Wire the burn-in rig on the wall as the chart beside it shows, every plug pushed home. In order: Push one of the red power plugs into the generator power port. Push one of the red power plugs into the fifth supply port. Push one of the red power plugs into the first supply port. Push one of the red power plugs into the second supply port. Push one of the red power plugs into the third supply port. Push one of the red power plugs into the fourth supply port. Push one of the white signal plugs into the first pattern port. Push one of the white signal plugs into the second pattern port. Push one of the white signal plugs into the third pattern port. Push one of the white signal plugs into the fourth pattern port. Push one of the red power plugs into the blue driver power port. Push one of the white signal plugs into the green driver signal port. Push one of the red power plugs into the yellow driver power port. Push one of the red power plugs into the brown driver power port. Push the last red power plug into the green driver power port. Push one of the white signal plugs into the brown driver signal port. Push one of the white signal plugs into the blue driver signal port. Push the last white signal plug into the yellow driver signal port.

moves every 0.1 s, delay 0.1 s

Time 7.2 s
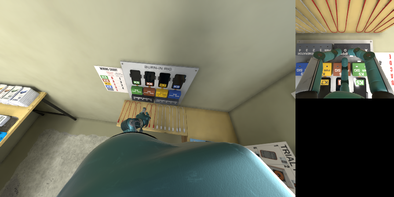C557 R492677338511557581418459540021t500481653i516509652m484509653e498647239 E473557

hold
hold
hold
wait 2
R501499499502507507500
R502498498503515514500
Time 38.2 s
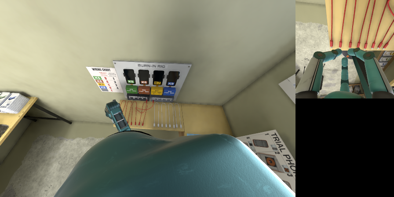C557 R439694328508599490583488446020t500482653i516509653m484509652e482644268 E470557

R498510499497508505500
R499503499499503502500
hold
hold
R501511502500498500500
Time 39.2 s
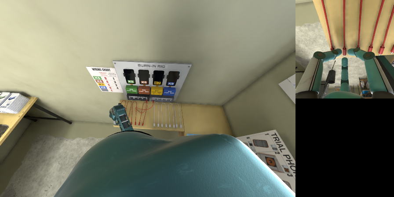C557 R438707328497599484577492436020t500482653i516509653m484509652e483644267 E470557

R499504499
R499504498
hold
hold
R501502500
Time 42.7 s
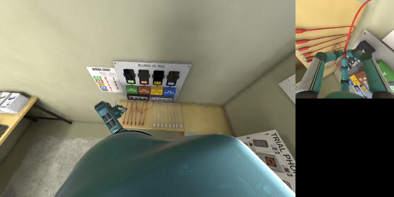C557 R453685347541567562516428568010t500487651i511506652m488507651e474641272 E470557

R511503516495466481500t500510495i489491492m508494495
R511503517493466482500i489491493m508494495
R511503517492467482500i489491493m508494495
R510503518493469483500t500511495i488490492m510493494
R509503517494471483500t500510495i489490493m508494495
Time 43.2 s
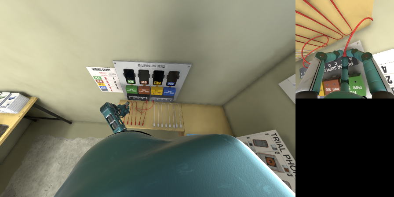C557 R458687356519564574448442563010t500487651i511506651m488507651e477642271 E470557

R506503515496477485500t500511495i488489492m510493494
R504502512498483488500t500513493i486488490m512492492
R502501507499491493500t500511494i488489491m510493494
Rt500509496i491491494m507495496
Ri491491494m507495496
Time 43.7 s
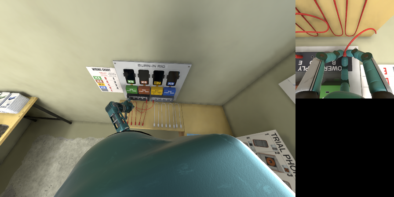C557 R461688363506567574416463540009t500487651i511506651m488507651e478642272 E470557

Ri491490494m507495496
Ri491490494m507495496
R500500504i491490494m507495496
R500500508i491490493m507495496
R499500508t501510495i491490493m507495496
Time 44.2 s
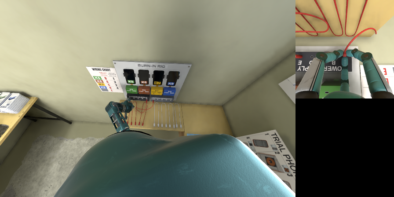C557 R461688364506567574416463540010t500487652i511506651m488507651e478642273 E470557

R499499505i491490493m507495496
R501499503i491490494m506495496
R501499502i491490494m506495496
R500499502i491490494m506495496
R500498502501500500500t501510495i491490493m506495496
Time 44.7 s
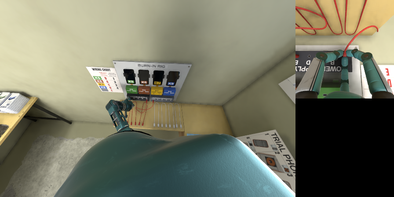C557 R461688367506567574416463540010t500487652i511506651m488507651e477641275 E470557

R500498501504500500500t501511495i490489493m507494496
R500498500509500500500t501512494i488488492m509493495
R500498500514500499500t501513493i487487490m511492493
R500498499516500499500t501514493i486486490m512491492
R500500499510500499500t501514492i486486489m507494495
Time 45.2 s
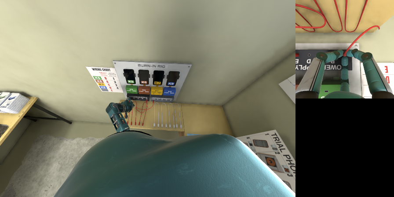C557 R461687367507558582416459536007t500488651i511506651m491505649e479642271 E470557

Rt501510495i491488493m498499501
Rt501511494i490488492m499499500
Rt501513493i488486491m500498499
R500500501501499500500t501516491i484483487m506494496
R500501500505498500500t501521487i478480481m513491491
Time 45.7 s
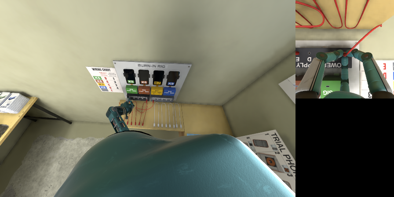C557 R461687367507550586416457532006t500488651i511506651m492505648e479643268 E470557

R501502501509498500500t501522486i477479480m513491491
R501502502507498500500t501520488i480481483m509493494
R501501503t501517490i483482486m505495497
R500501505t501519488i481481483m507494495
R500501506t501522486i478479480m510493493
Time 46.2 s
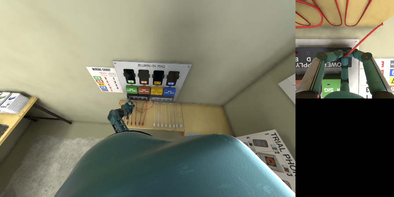C557 R461687367504542591415455525005t500488651i510506651m493504648e481644266 E470557

Rt501523486i477478479m511492493
Rt501522487i477478479m511492493
Rt502521487i477478478m510492493
Rt502521487i477478479m510493494
Rt502521487i477478479m510493494
R501500506500499500500t502521487i478478479m509493494
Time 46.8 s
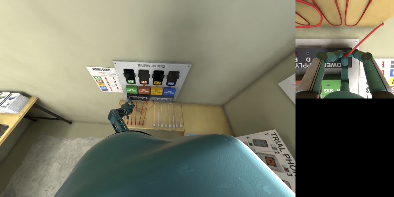C557 R461687368505542591415455525005t500488651i510506651m492504648e481644267 E470557

R501501507t502521487i478478479m509493494
R501501508t502521487i478478479m508494495
R500501510t502521487i479478480m508494495
R500501511t502521486i479478480m508494495
R500501512t502521487i479478481m508494496
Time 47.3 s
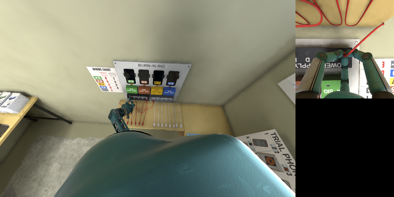C557 R462687369504542591414455524005t500488651i510506650m492504648e481644268 E470557

R501501511t502521487i479478481m507494496
R501501510t500520489m518490487
R501501511
hold
hold
R501500505
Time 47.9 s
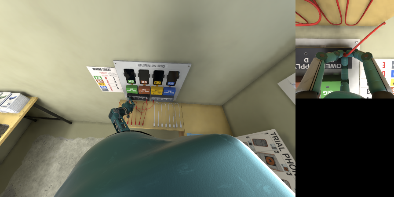C557 R462687371504542591414455524005t500488651i510506650m493504647e480643269 E470557

R500500500
R500500498
R500500496
hold
Rt500519489i477487484m514492490
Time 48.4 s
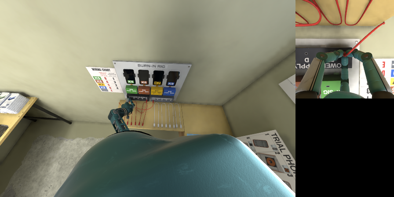C557 R461687368504541591414454524005t500488651i510506651m493504647e481644266 E470557

Rt500521487i475485481m516490488
hold
Rt500516491i480488487m513493492
R500500498t500506497i493496496m504497497
R500500499t500499500i501500500m499500500
R500500500t500499500m499501500
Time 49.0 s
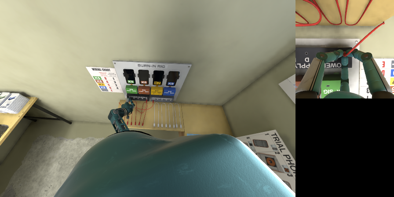C557 R461687368504541591414454524005t500487652i511506651m493504648e481644266 E470557

R500500499t500498500i501501500m498501500
R500499494m498501500
R499497487
R499490480t500500499i500500499m501500500
R499484476500501501500t500499500i501501500m500500501
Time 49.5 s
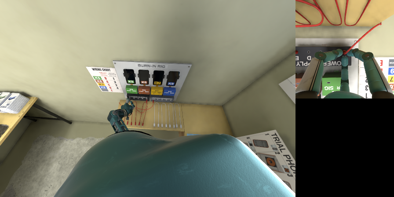C557 R461686364504542591414455524010t500485652i512507652m491505648e482644264 E470557

R498482480498507506500t500498500i503502500m497502503
R498484486496514513500t500497501i503502501m495503504
R496486488497520521500m494503503
R495487487499525526500
R496489487501527528500m497502501
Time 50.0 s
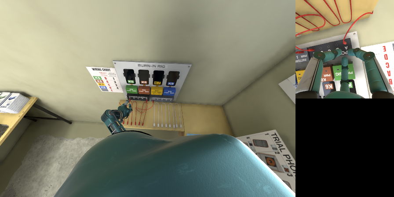C557 R460677354514547587436437544017t500482652i515509652m487508651e483645261 E470557

R498492487503528528500
R500495488503529526500
R500498489503529526500
R499499489502529526500
R499499488500530525500
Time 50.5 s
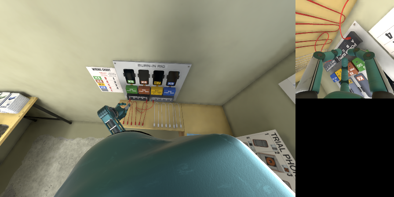C557 R459674347533555577504418557019t500482652i515509652m484509652e481645263 E470557

R498499488498530524500
R497500487496530524500
R497501487495531524500
R498501487494531523500
R498503487492531521500
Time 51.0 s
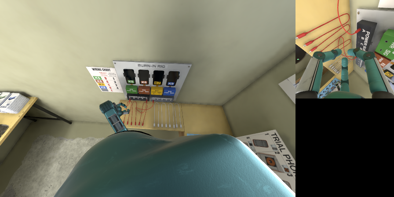C557 R458675339541576550568438539019t500482652i515509652m484509652e481644266 E470557

R499506487491532520500
R500511487490533519500
R501516487490533518500
R501521488490533517500
R501525489489533516500
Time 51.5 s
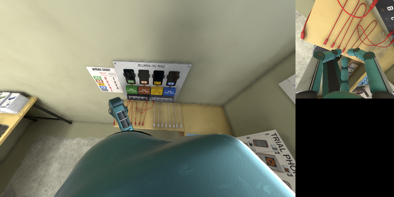C557 R457681331529595512596472493019t500482652i515509652m484509652e484644267 E470557

R501528491489532515500
R500530492490529514500
R500528494492523512500
R501523496495517509500
R501513498498509505500
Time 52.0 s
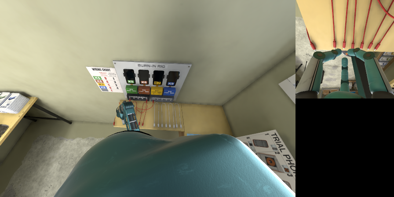C557 R457697326502599485584490447019t500482652i515509652m484509652e489645263 E470557

hold
R500500500500500500500
hold
R500502500
R500511501
R501521501
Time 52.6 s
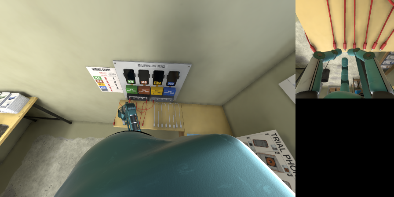C557 R457700326498599484582492443019t500482652i515509652m484509652e490646262 E470557

R501520501500499500500
R500514500
R500509500
R500506500
R500504499
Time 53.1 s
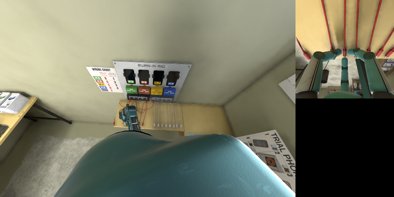C557 R457708326498599483582492444019t500482652i515509652m484509652e490646262 E470557

R500504498
R500503498
Rm500500501
hold
hold
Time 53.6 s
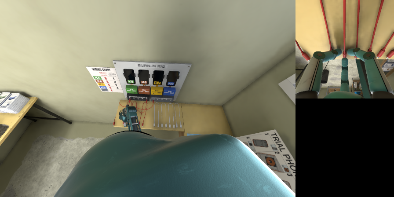C557 R457709326498599483582492444020t500482652i515509652m484509652e490646262 E470557

hold
Rt500501500
Rt500505500i497498500
R500502500499500500500
Rt500505500
Ri496498500
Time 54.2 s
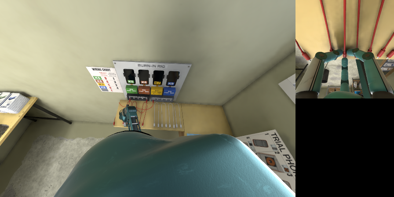C557 R457709326498598483582492444016t500485653i513508652m484509652e490646262 E470557

Rt500500499i499499500
R500501500t500504498i496498498m505497498
R500498500t500506497i494497496m508496496
R500493500m507496497
R500487500t500506497i493496496m506496497
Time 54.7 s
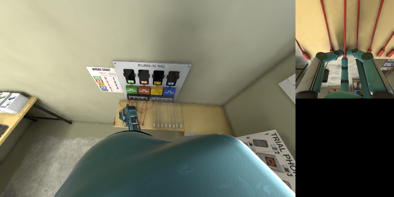C557 R457708325498598482582491444011t500487652i512507652m487508651e490646262 E470557

R500483500501499499500t500507497i492495496
R501479501503491496500t500508496i491495495m506497497
R501476503504482493500t500509496i490494495m507496497
R501473506506474490500i489493494m508495496
R502472507508468488500t500510495i488492493m509495495
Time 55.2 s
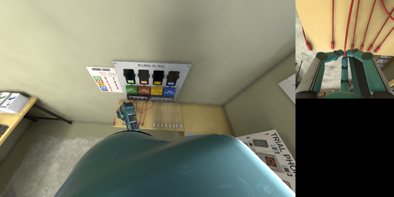C557 R457697327508599489591488460010t500487652i512507652m487507651e489645263 E470557

R503474509509465487500i487492492m510494494
R505480509509466486500t500512494i486491491
R506486510508466485500t500511495i488492493
R506491510508466485500t500510495i489492493m508495495
R506495510508466484500i489492493
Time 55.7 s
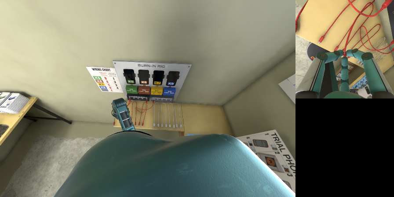C557 R461686332532593519592464518010t500488652i511507651m488507651e485644267 E470557

R507498509507467483500i489492493
R507500509507468482500i489492493
R507501510506468481500i489492493
R507501510504467480500i489492493
R507502510503467480500i489491493
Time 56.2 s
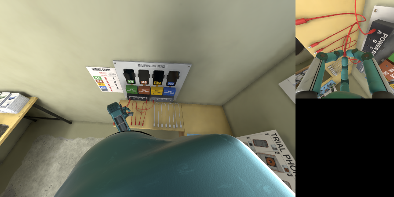C557 R465685339538576553549435558010t500488652i511507651m488507651e484645264 E470557

R507503511501468479500i489491493
R507502512500469479500i489491493
R506502514498468479500i488491492m509495495
R505503516496468479500i488490492
R505503519494469479500t501512494i487489491m511494494
